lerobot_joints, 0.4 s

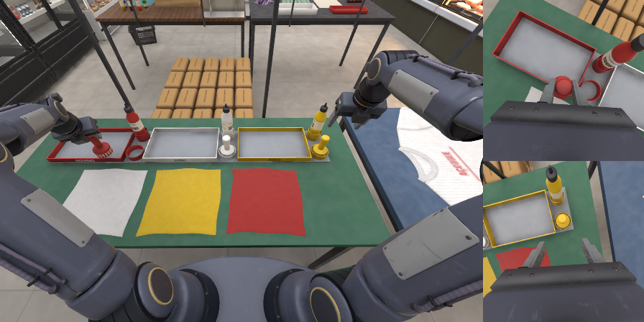R joints -11 14 -17 86 -18 61 6, 518 -324 236, 32 -5 -95, -14 -99 0, 72. L joints 27 25 -6 78 -12 35 -7, 553 544 142, 48 20 -85, 39 -92 0, 31. Torso joints 441. Base. Head 0 52. Camera 47 0 648, 61 0 -79, 0 -100 0
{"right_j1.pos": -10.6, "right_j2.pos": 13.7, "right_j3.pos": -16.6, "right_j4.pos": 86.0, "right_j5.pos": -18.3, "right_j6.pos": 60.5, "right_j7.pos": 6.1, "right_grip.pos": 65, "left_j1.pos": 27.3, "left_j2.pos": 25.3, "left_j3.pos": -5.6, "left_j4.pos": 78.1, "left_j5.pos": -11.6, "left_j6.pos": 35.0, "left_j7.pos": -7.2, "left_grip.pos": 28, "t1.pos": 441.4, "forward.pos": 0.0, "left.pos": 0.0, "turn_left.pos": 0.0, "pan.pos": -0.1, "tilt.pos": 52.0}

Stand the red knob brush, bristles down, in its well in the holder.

{"right_j1.pos": -11.1, "right_j2.pos": 12.4, "right_j3.pos": -16.6, "right_j4.pos": 86.8, "right_j5.pos": -18.8, "right_j6.pos": 62.7, "right_j7.pos": 6.4, "right_grip.pos": 65, "left_j1.pos": 15.8, "left_j2.pos": 25.8, "left_j3.pos": -8.1, "left_j4.pos": 82.0, "left_j5.pos": -17.7, "left_j6.pos": 33.8, "left_j7.pos": 1.9, "left_grip.pos": 22, "t1.pos": 441.4, "forward.pos": 0.0, "left.pos": -0.1, "turn_left.pos": 0.0, "pan.pos": -0.2, "tilt.pos": 52.0}
